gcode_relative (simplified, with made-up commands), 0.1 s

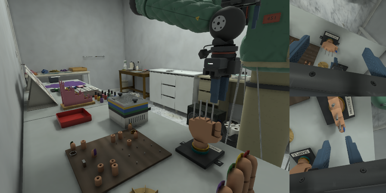R 670 -103 1033, 0 0 -100, -97 26 0, 32. L 440 -134 1262, 0 0 -100, 0 100 0, 110. Base. Camera 1161 32 1167, -72 -64 -27, -66 75 -2

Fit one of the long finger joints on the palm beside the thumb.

T1 G91 G1 X16.9 Y-13.2 Z-5.3
